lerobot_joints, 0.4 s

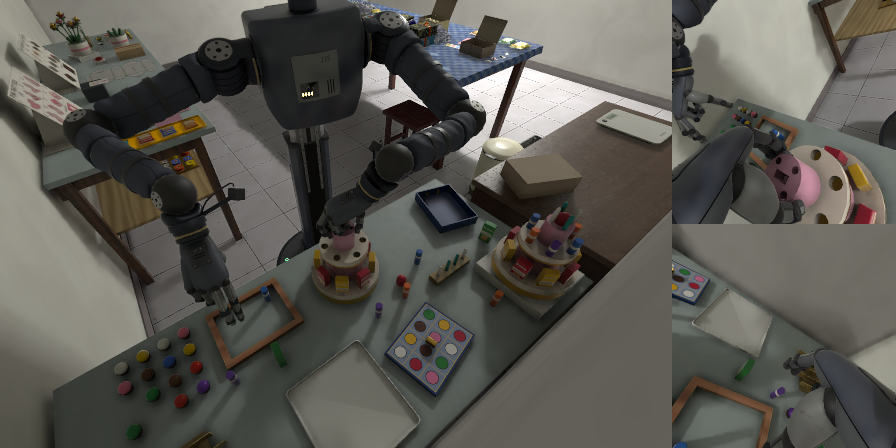R joints 63 73 -71 109 59 -55 38, 540 -350 194, 0 1 -100, 100 9 0, 96, tips 15 -12 123, 23 106 124, 6 106 126, -10 41 66, -22 39 59. L joints 67 17 -73 89 91 -71 -42, 463 -70 187, 0 0 -100, 29 96 0, 49, tips 15 -15 124, 24 -78 126, 6 -79 125, -10 -42 56, -22 -41 51. Torso joints 759. Base. Camera 936 -235 740, -66 21 -73, 35 94 -5
{"right_j1.pos": 63.1, "right_j2.pos": 73.4, "right_j3.pos": -71.1, "right_j4.pos": 109.4, "right_j5.pos": 59.3, "right_j6.pos": -54.6, "right_j7.pos": 37.7, "right_grip.pos": 100, "right_thumb_x.pos": 15.4, "right_thumb_y.pos": -12.3, "right_thumb_z.pos": 122.8, "right_index_x.pos": 23.5, "right_index_y.pos": 105.9, "right_index_z.pos": 124.2, "right_middle_x.pos": 6.1, "right_middle_y.pos": 106.2, "right_middle_z.pos": 125.7, "right_ring_x.pos": -9.9, "right_ring_y.pos": 40.6, "right_ring_z.pos": 66.0, "right_little_x.pos": -21.5, "right_little_y.pos": 39.0, "right_little_z.pos": 59.0, "left_j1.pos": 67.2, "left_j2.pos": 16.6, "left_j3.pos": -72.6, "left_j4.pos": 88.6, "left_j5.pos": 91.5, "left_j6.pos": -71.0, "left_j7.pos": -41.9, "left_grip.pos": 51, "left_thumb_x.pos": 15.3, "left_thumb_y.pos": -14.7, "left_thumb_z.pos": 124.4, "left_index_x.pos": 23.8, "left_index_y.pos": -78.4, "left_index_z.pos": 125.6, "left_middle_x.pos": 6.2, "left_middle_y.pos": -79.1, "left_middle_z.pos": 125.4, "left_ring_x.pos": -10.0, "left_ring_y.pos": -42.4, "left_ring_z.pos": 56.2, "left_little_x.pos": -21.6, "left_little_y.pos": -41.4, "left_little_z.pos": 51.2, "t1.pos": 759.2, "forward.pos": 0.0, "left.pos": 0.0, "turn_left.pos": 0.0}

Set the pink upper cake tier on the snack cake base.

{"right_j1.pos": 63.9, "right_j2.pos": 71.2, "right_j3.pos": -70.6, "right_j4.pos": 103.3, "right_j5.pos": 63.2, "right_j6.pos": -53.4, "right_j7.pos": 30.8, "right_grip.pos": 72, "right_thumb_x.pos": 15.0, "right_thumb_y.pos": 8.9, "right_thumb_z.pos": 124.2, "right_index_x.pos": 23.4, "right_index_y.pos": 87.2, "right_index_z.pos": 125.7, "right_middle_x.pos": 6.1, "right_middle_y.pos": 90.6, "right_middle_z.pos": 125.2, "right_ring_x.pos": -9.8, "right_ring_y.pos": 40.0, "right_ring_z.pos": 65.3, "right_little_x.pos": -21.2, "right_little_y.pos": 38.9, "right_little_z.pos": 58.6, "left_j1.pos": 66.6, "left_j2.pos": 16.5, "left_j3.pos": -72.8, "left_j4.pos": 88.3, "left_j5.pos": 91.1, "left_j6.pos": -70.6, "left_j7.pos": -42.4, "left_grip.pos": 36, "left_thumb_x.pos": 16.2, "left_thumb_y.pos": -35.5, "left_thumb_z.pos": 121.3, "left_index_x.pos": 22.6, "left_index_y.pos": -67.2, "left_index_z.pos": 124.2, "left_middle_x.pos": 6.1, "left_middle_y.pos": -68.8, "left_middle_z.pos": 123.2, "left_ring_x.pos": -10.4, "left_ring_y.pos": -42.0, "left_ring_z.pos": 56.7, "left_little_x.pos": -20.9, "left_little_y.pos": -40.6, "left_little_z.pos": 51.8, "t1.pos": 759.3, "forward.pos": 0.0, "left.pos": 0.0, "turn_left.pos": 0.0}
